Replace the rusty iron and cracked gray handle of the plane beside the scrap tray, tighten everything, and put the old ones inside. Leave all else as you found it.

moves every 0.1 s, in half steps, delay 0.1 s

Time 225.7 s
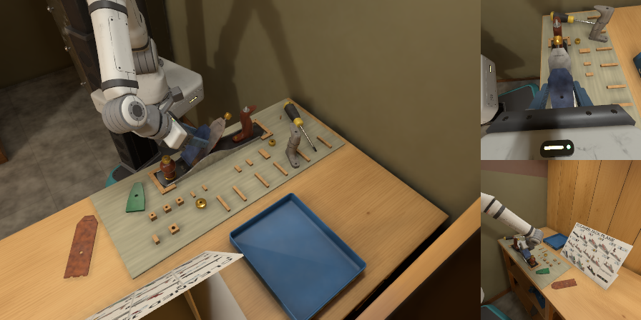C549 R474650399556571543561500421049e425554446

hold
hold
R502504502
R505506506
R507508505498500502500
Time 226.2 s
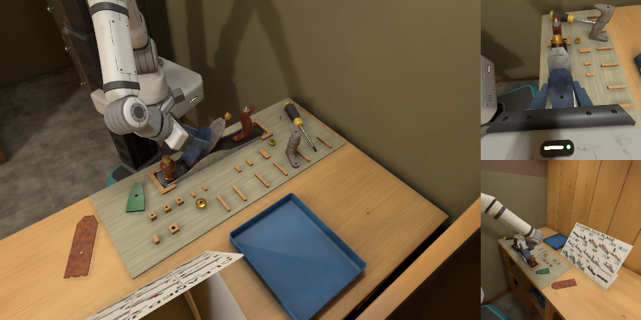C549 R475651400556571543561500421049e425554446

R507506505
R504504504
hold
hold
hold
R507506505
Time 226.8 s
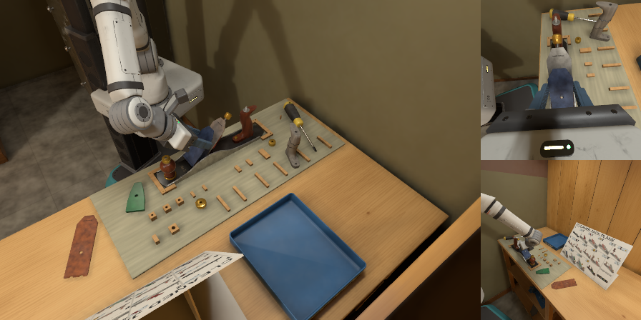C549 R476652400555572543561500421049e426554447

R511514509
R513516511
R509512507
R505506506
R502502502
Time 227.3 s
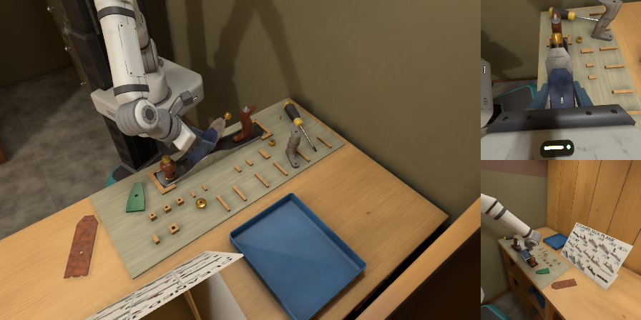C549 R478655402555572543561500421049e427554446

hold
hold
R500500500500500500510
R500500500500500500508
hold
hold
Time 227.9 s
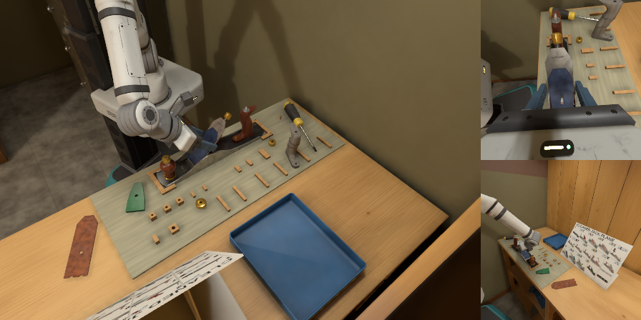C549 R478655402555571543561500421058e427554446

R491490495498498500500
R478474482492494501500
R456460464476480502500
R434454444455460508500
R417464427443446513500
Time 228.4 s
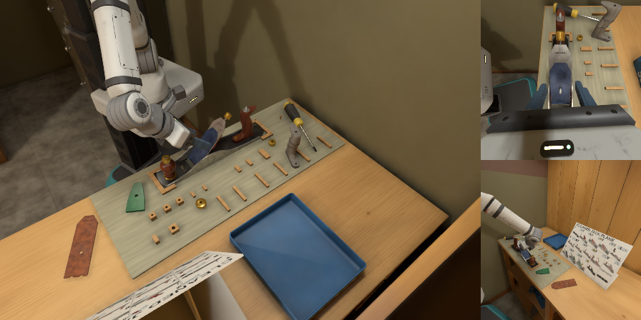C549 R472649397551577539568492427057e425553448

R406482420441440518500
R402508419448440521500
R402532423454442524500
R407554428458444526500
R413572434462446528500
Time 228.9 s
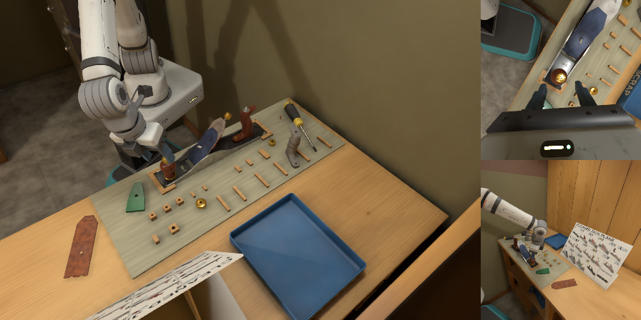C549 R449650378522596518596483477057e422552450

R427576447470452527500
R444568461478462524500
R466548477486474517500
R485524489
hold
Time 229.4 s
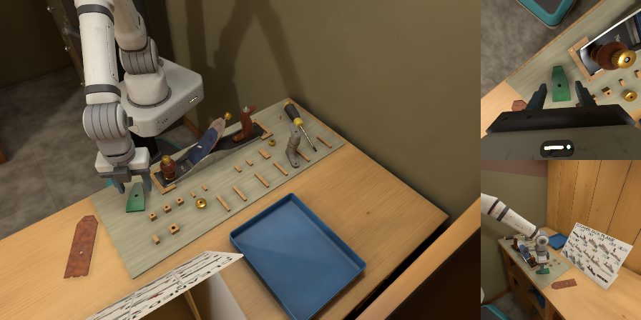C549 R434665367500600501599499513057e422555443

R500502500498500500500
hold
hold
R498512500
R498524502
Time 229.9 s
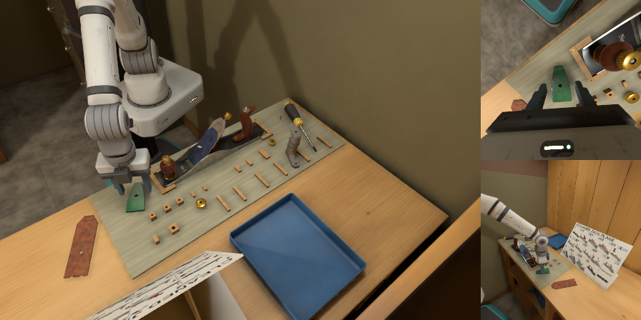C549 R434666367500600500599500513057e422555443

R498528502
R500520500
R500512500
hold
hold
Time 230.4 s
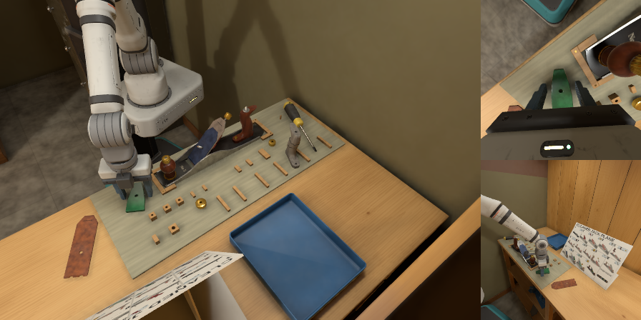C549 R434671367500600500599500513057e423557440

hold
R500500500500500500493
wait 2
R500500500500500500493
hold
R500500500500500500493
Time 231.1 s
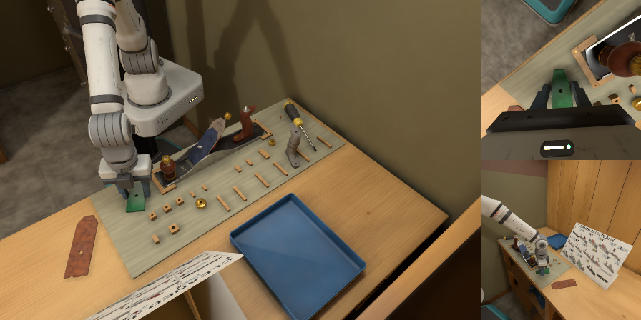C549 R434671367500600500599500513042e423557440

hold
hold
R502488502502504498500
R504464504507512493493
R515438515515528485504
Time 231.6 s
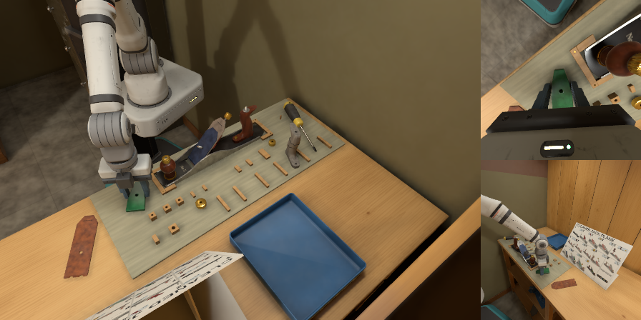C549 R434670368501600501599499511041e423557440

R529418535524548476500
R545412554532560473500
R556412565538562474500
R563420570540560478500
R569430574543556482500
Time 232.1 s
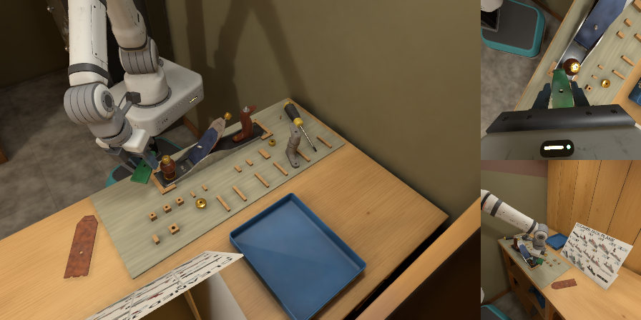C549 R444650379525595520592483465040e420552448

R577450575545554484500
R589476572549550483500
R588510556547542484500
R576548535541532484500
R558562517531522487500
